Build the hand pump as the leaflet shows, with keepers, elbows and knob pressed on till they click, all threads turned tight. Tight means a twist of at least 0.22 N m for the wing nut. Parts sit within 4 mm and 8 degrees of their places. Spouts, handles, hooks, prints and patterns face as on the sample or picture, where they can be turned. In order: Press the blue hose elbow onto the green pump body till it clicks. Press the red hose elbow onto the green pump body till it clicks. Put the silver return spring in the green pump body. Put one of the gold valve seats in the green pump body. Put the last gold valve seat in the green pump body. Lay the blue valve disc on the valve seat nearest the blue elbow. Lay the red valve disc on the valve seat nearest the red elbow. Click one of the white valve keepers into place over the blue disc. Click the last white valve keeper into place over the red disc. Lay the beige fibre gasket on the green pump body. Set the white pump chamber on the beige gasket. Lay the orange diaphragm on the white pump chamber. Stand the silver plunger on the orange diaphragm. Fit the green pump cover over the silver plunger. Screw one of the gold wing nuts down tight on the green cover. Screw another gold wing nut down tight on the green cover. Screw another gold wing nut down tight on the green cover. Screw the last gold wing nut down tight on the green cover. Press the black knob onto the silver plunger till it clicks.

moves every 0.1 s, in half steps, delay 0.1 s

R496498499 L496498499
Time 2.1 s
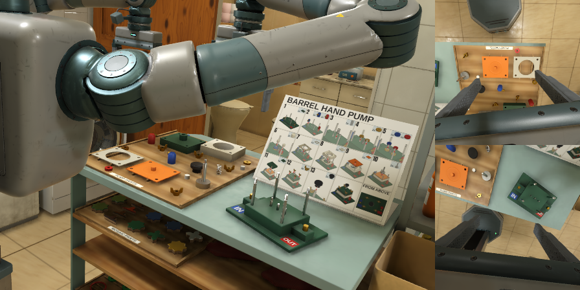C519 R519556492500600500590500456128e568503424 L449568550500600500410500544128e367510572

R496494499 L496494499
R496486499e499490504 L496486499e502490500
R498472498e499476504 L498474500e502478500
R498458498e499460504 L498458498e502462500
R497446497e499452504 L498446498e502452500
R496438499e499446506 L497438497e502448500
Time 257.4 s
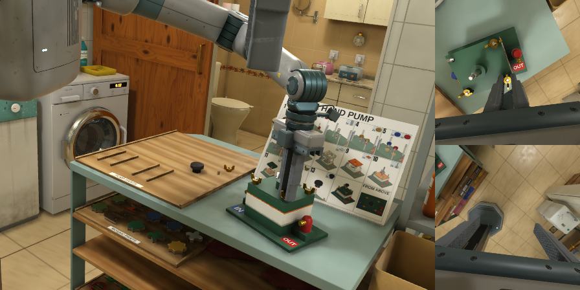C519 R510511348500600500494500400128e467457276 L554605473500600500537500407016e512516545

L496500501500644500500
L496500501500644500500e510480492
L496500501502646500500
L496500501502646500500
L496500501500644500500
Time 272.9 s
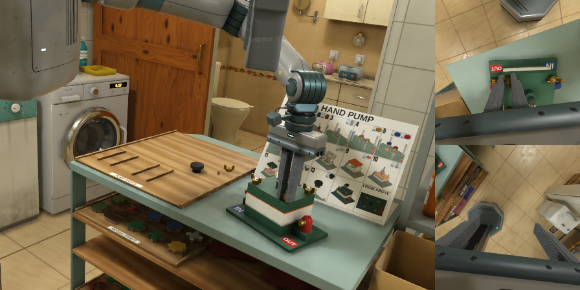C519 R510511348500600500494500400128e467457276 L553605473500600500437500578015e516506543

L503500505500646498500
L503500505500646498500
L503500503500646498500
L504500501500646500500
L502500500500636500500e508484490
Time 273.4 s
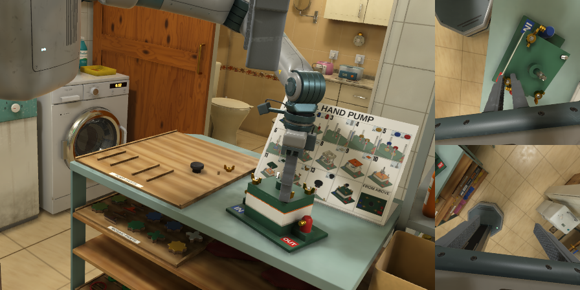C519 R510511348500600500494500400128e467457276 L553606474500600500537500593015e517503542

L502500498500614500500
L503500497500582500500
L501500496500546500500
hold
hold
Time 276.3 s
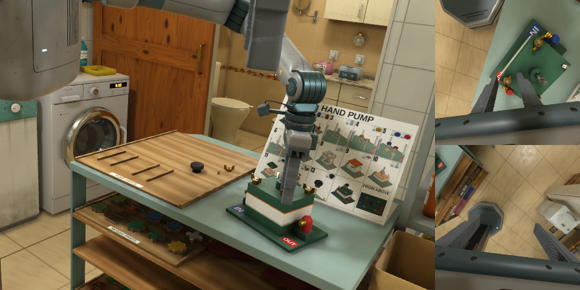C519 R510511348500600500494500400128e467457276 L553605474500600500499500600044e517504543

L498500502500356500500
L498498502500356500500
L498498502500356500500
L498498502498356498500e495516503
L498498502498356498500
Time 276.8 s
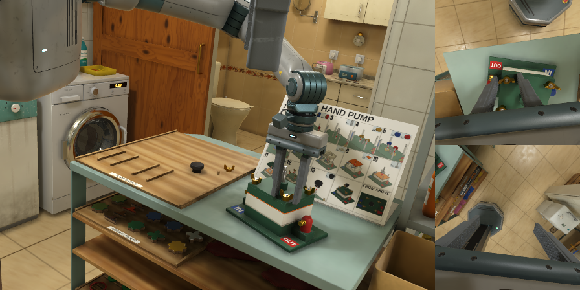C519 R510511348500600500494500400128e467457276 L553606474500600500412500548044e515507543

L498498502498356500500
L498498500500356500500
L498498500500356500500e498518498
L498500500500362500500
L498500502500376498500
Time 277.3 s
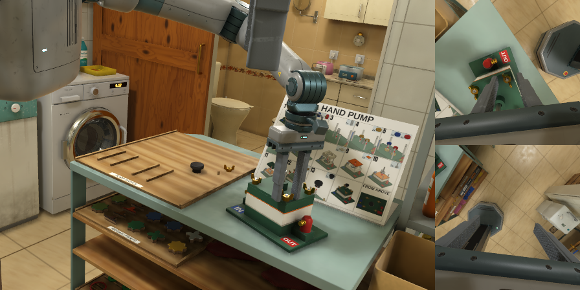C519 R510511348500600500494500400128e467457276 L553605474500600500415500447044e514511544

L498498502500400500500
L498498502500438500500
L498498500498470500460
L498498500500492498460
L498498502500498500471
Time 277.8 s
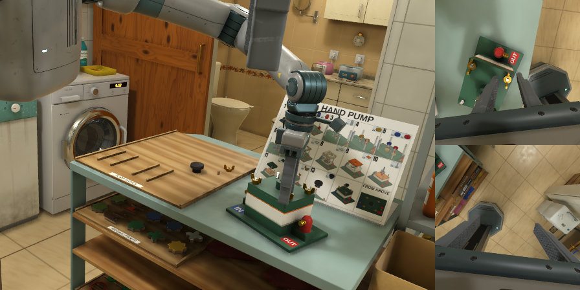C519 R510511348500600500494500400128e467457276 L553605474500600500466500406029e513514545

hold
L498498502500514500500
L498500502500558500500e505488497
L498500502500602500500
L498500502500632500500
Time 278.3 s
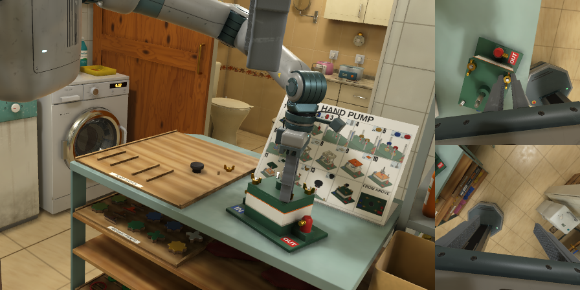C519 R510511348500600500494500400128e467457276 L553606474500600500458500409016e513513545

L498500502500642500500
L498500502500644500500e508484494
L498500502500644500500
L496500499500644500500
L496500499500644500500e508482494
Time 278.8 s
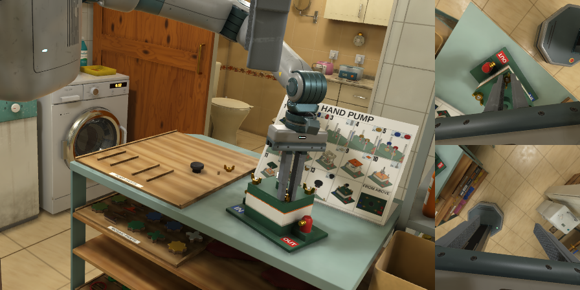C519 R510511348500600500494500400128e467457276 L554606474500600500401500487016e515509544

L496500499500644500500
L496500501500644500500
L494500501500644500500
L494500501500644500500e508486490
L494500501502644500500
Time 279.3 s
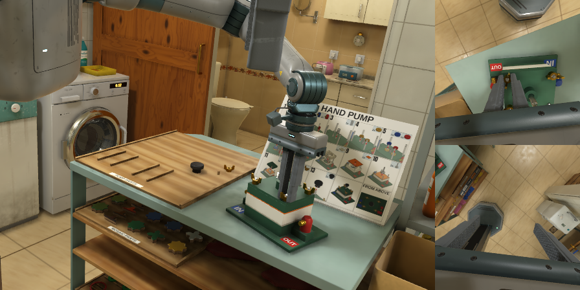C519 R510511348500600500494500400128e467457276 L554606474500600500440500580016e516506543

L494500501502644500500
L494500501502626500500
L493500503502592500500
L493500503502554500500
hold
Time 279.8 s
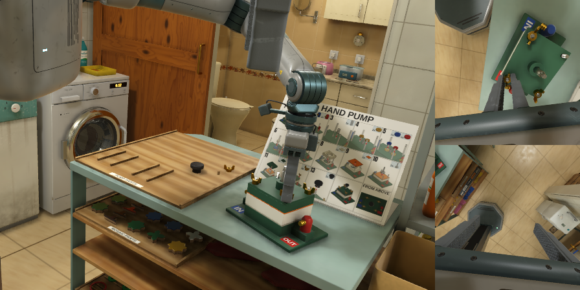C519 R510511348500600500494500400128e467457276 L554606473501600500531500595015e517503542

hold
hold
L498498502500500500500
hold
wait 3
L496498501500500500528
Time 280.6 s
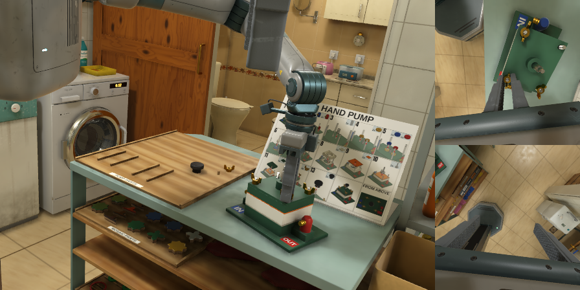C519 R510511348500600500494500400128e467457276 L554606473501600500540500592016e517503542

L493498503500492502500
L493498503500452502500
L496498501500408502500
L498500502500372500500
L500498500500360500500e498516500
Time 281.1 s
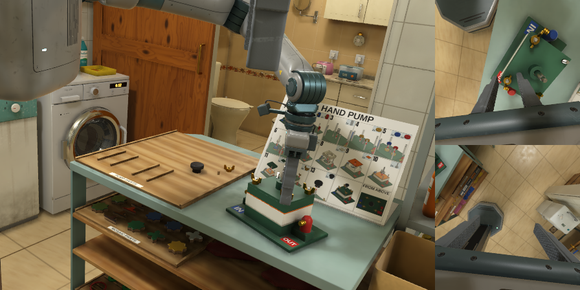C519 R510511348500600500494500400128e467457276 L553606474500600500509500600044e516504543

L498498502500356500500
L498498500500356500500
L498500502500356500500e498514500
L498498502500356500500
L498498502500356500500
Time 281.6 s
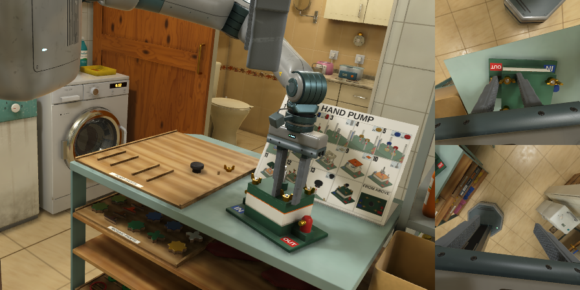C519 R510511348500600500494500400128e467457276 L553606473500600500418500557044e515507543

L498498502500356500500
L498498500500368498500
L498498502500390498500
L498498502500424500500
L498498502500458500500e500502500
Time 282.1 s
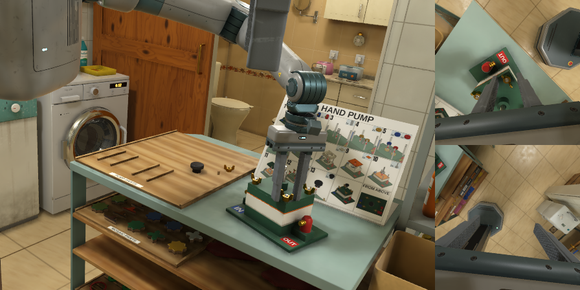C519 R510511348500600500494500400128e467457276 L553606474500600500406500466044e514511544

L500498500500484500460
L498500500500496500460
L498498500500500500462
hold
hold
hold
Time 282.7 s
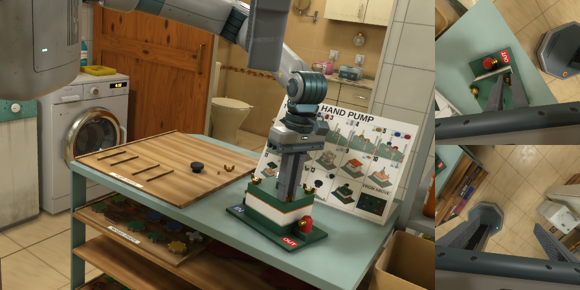C519 R510511348500600500494500400128e467457276 L553606474500600500411500455016e514511544

L496498499500514500500
L496498499500536500500
L496498499500556500500
L496498499498568500500
L496498499498564500500
L498498502500492500500
